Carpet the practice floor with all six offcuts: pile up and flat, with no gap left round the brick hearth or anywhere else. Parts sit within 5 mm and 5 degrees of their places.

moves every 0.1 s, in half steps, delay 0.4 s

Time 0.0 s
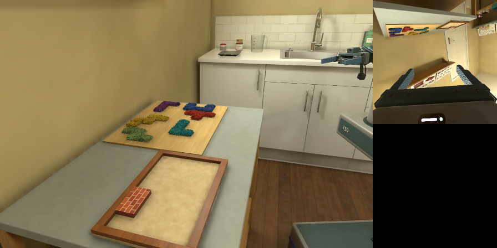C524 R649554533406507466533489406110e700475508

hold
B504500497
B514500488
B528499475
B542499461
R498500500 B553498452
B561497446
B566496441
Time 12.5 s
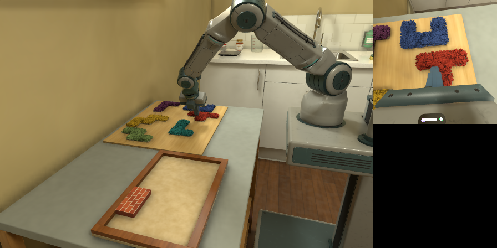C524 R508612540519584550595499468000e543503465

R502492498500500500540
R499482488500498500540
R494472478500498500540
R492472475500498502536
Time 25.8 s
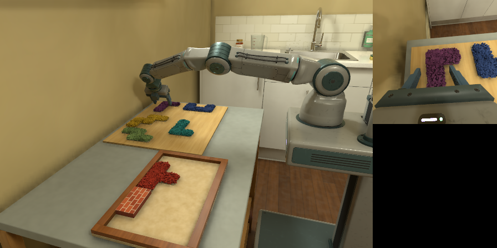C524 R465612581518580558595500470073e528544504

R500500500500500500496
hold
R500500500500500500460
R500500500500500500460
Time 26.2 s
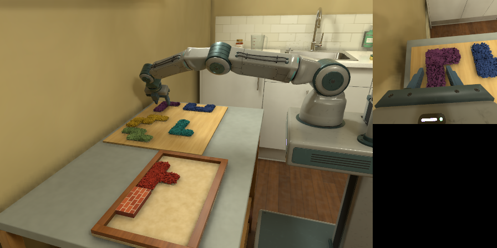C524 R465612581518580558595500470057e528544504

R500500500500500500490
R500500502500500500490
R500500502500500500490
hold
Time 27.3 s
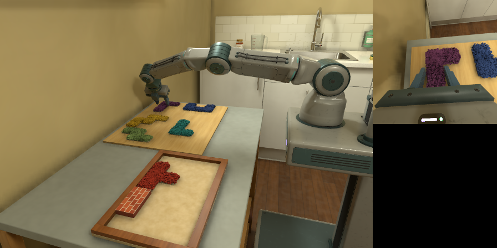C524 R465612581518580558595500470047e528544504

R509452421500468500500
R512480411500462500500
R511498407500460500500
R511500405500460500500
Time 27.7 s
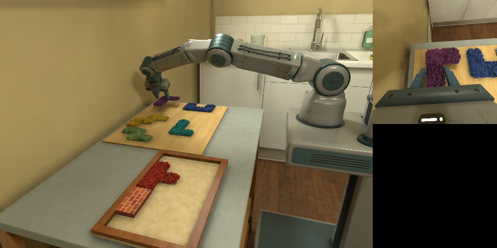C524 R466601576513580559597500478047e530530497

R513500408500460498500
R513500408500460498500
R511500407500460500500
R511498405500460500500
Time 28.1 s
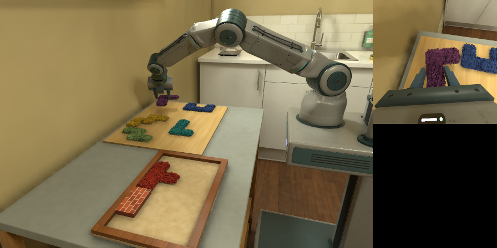C524 R468598557496580560600501505047e536512479

R513498406500460500500
R513500406500460500500
R511500405500460500500
R511500405500460500500
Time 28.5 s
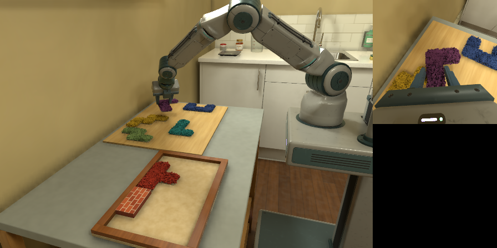C524 R470598538480580557594500533047e544501467

R511500405500460498500
R511500405500458498500
R511500403500458500500
R513500404500460500500
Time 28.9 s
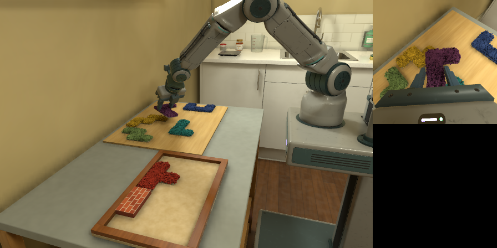C524 R473598519464579549581500559047e552494458

R513500404500460500500
R513500404500460500500
R513500404500460500500
R513500402500460500500
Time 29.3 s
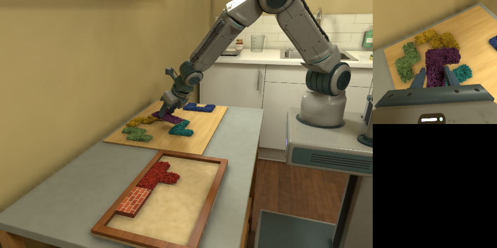C524 R476598500452579537561500579047e560489452

R513500404500458500500
R513500404498458500500
R515500404498460500500e521488492
R515500404500460500500e519490490
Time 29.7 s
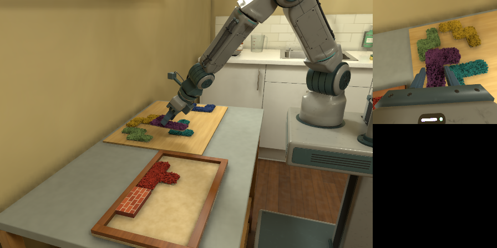C524 R478598480443579523536499593047e566486448

R515500402500460500500e516492495
R513498404500458500500e512492503
R513498404500458500500e509492505
R515500404500460500500e505494506
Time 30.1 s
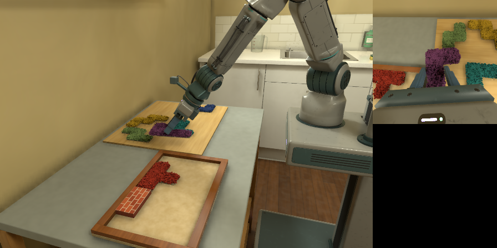C524 R481598461439579505508500600047e571483446

R515500404500460500500e501496508
R515500404500460500500e497498510
R515500404500458500500e493500511
R515500404498458498500e487502513
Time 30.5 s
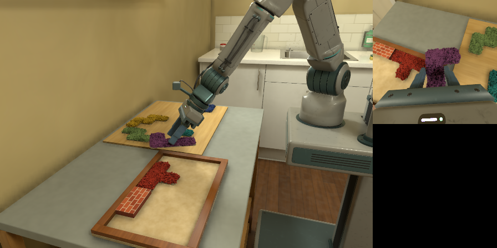C524 R484598441440579488480499598047e573482446

R517500404498458498500e483504514
R517500404500460500500e479506516
R517500404500460500500e477510514
R515500406500460500500e473514513
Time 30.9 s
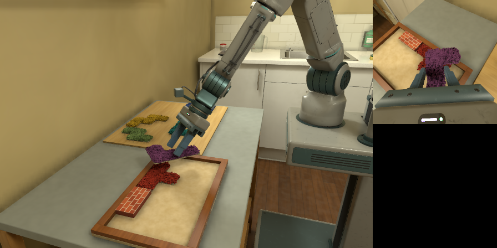C524 R487598422446579471452499588047e572482448

R517500406498458500500e474518504
R515500406498458500500e479520488
R517500406500460500500
R519500404500460500500
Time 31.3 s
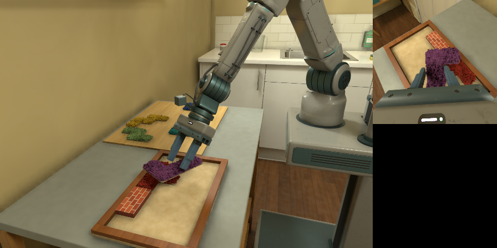C524 R491598402457580458430499571047e567484450

R519502404500460500500
R516508414500462500500
R510522439500472500500
R505532469498486500500
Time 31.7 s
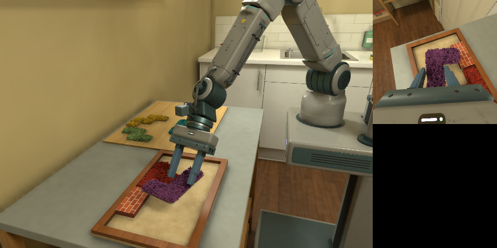C524 R494598383470579447412500548047e564488445

R501524492
R500510500
R500502500500500500500
R500500500
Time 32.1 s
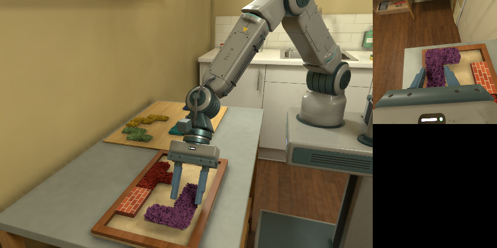C524 R497602370482579442405500530047e561495439

hold
hold
hold
R500500500
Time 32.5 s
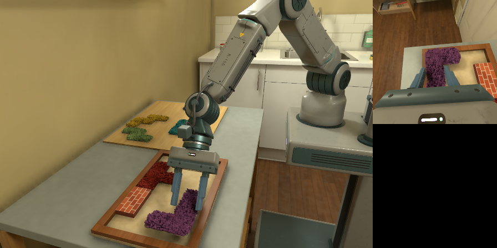C524 R497604370482579442405500530047e560496439

hold
R500504500
R498512500
R498518500502500500500
R498518500
R500516500
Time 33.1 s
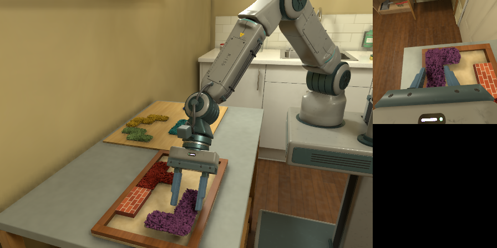C524 R497604370482579442405500530047e560496439

R500516502
R500516500
R502516496
R502512496
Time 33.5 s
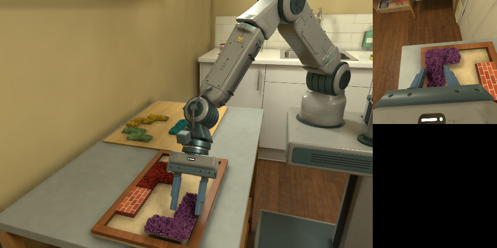C524 R496608370482580442405500530047e558498438

R502510498
hold
hold
hold
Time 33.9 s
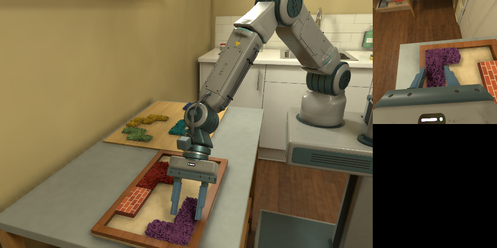C524 R496611369482580442405500530047e557500438

R500500500500500500510
R500500498500500500508
hold
hold
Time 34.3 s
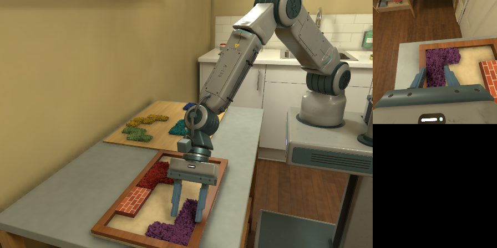C524 R497611369482580442404500530047e557500437

R500496502
R500474504
R499450510500500500518
R498438538
R497444573
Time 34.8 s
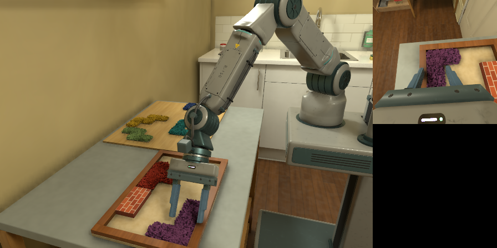C524 R497611369482580442404500530055e557501437

R494464603
R495486617
R495500621502500498500
R495502621
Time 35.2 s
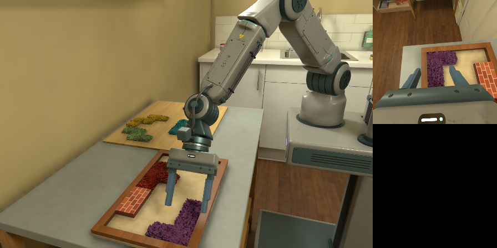C524 R496602374482580443404500530073e561493442

R495500621
R496502623502500500500
R495502621
R495502621502500500500
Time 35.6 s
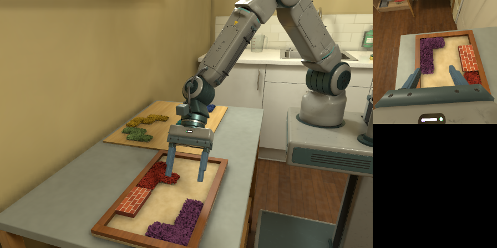C524 R495599397482580443405500530073e561487454

R495502621
R495500621502500498500
R495500621504498498500
R493500621
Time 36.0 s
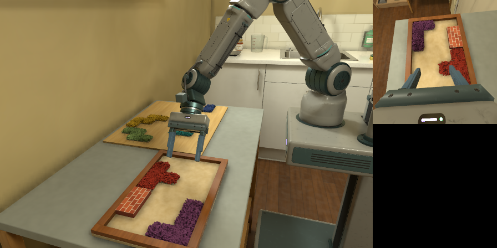C524 R494599421482581443405500530073e560485464

R493502621502500500500
R496502623
R498502623502500500500
R496502623
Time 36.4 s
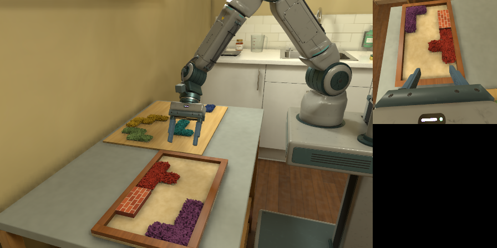C524 R493599446483582445404500529073e559484474

R493500621502500500500
R495500621
R495502621502500500500
R495502621e485524558
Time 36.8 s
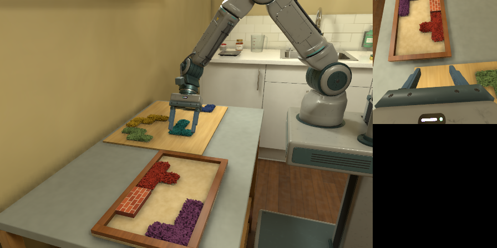C524 R492600470483582445404500529073e556486484

R495506619502500498500e484530560
R494512609
R492526565502500500500
R492536517
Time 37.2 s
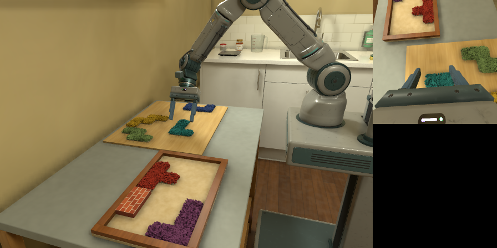C524 R491600495483583446404500529073e553491494

R493528491
hold
R500502500
hold
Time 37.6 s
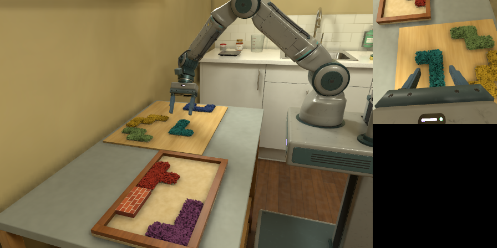C524 R489603513484583447404500529073e549497502

hold
R502514496
R501526492498500500500
R499532488
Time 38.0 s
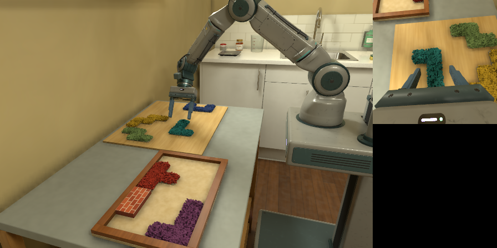C524 R488606512484583447404500529073e548498502

R497526488
R497522486
R497518488
R497510492
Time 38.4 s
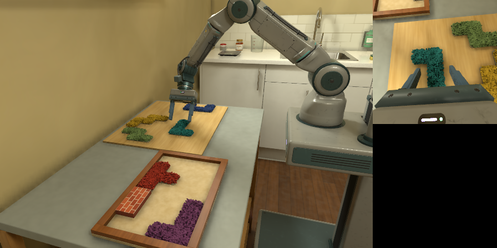C524 R488610510484583446404500529073e546500502

hold
hold
R500500500500500500484
hold
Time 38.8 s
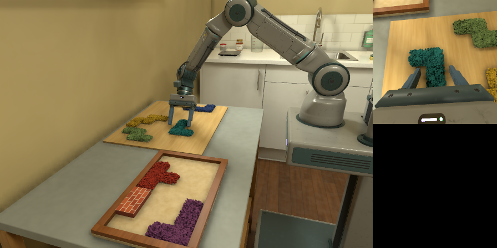C524 R488614508484583446404500529073e545502502

hold
hold
R498500500500500500460
R500500500500500500460
